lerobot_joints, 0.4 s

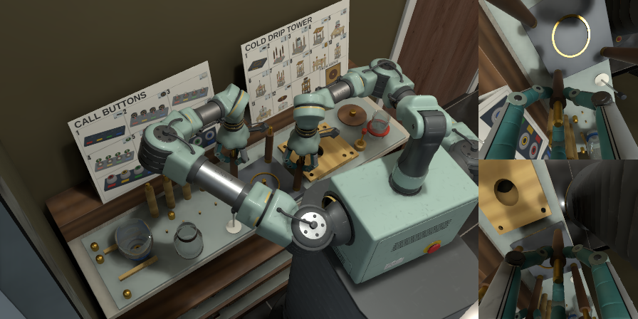R joints 84 7 -82 115 -136 124 105, 356 40 165, 0 0 -100, -76 65 0, 18, tips 0 -17 145, 14 8 145, -15 9 145. L joints 109 42 -116 112 -107 87 -122, 459 209 161, 0 0 -100, -95 -31 0, 18, tips 0 17 145, 15 -9 145, -14 -8 145. Torso joints 331. Base. Camera -392 571 1345, 56 -25 -79, -41 -91 0
{"right_j1.pos": 83.5, "right_j2.pos": 7.1, "right_j3.pos": -81.6, "right_j4.pos": 115.2, "right_j5.pos": -136.0, "right_j6.pos": 123.8, "right_j7.pos": 104.8, "right_grip.pos": 13, "right_thumb_x.pos": 0.0, "right_thumb_y.pos": -17.0, "right_thumb_z.pos": 145.2, "right_index_x.pos": 14.4, "right_index_y.pos": 8.2, "right_index_z.pos": 145.1, "right_middle_x.pos": -15.0, "right_middle_y.pos": 8.9, "right_middle_z.pos": 145.2, "left_j1.pos": 109.0, "left_j2.pos": 41.7, "left_j3.pos": -115.9, "left_j4.pos": 112.1, "left_j5.pos": -106.8, "left_j6.pos": 86.8, "left_j7.pos": -121.6, "left_grip.pos": 13, "left_thumb_x.pos": 0.0, "left_thumb_y.pos": 16.6, "left_thumb_z.pos": 144.7, "left_index_x.pos": 15.1, "left_index_y.pos": -9.3, "left_index_z.pos": 145.2, "left_middle_x.pos": -14.4, "left_middle_y.pos": -8.0, "left_middle_z.pos": 144.8, "t1.pos": 330.5, "forward.pos": 0.0, "left.pos": 0.0, "turn_left.pos": 0.0}

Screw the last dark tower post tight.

{"right_j1.pos": 82.6, "right_j2.pos": 6.8, "right_j3.pos": -80.4, "right_j4.pos": 115.1, "right_j5.pos": -137.8, "right_j6.pos": 126.1, "right_j7.pos": 113.6, "right_grip.pos": 2, "right_thumb_x.pos": 0.0, "right_thumb_y.pos": 2.5, "right_thumb_z.pos": 134.2, "right_index_x.pos": -10.2, "right_index_y.pos": -4.8, "right_index_z.pos": 129.1, "right_middle_x.pos": 8.5, "right_middle_y.pos": -8.1, "right_middle_z.pos": 127.7, "left_j1.pos": 110.8, "left_j2.pos": 40.9, "left_j3.pos": -118.3, "left_j4.pos": 112.0, "left_j5.pos": -104.9, "left_j6.pos": 84.7, "left_j7.pos": -154.1, "left_grip.pos": 11, "left_thumb_x.pos": 0.0, "left_thumb_y.pos": -8.1, "left_thumb_z.pos": 129.0, "left_index_x.pos": -16.8, "left_index_y.pos": 10.4, "left_index_z.pos": 118.5, "left_middle_x.pos": 18.1, "left_middle_y.pos": 7.2, "left_middle_z.pos": 119.9, "t1.pos": 330.7, "forward.pos": -0.1, "left.pos": -0.1, "turn_left.pos": 0.0}
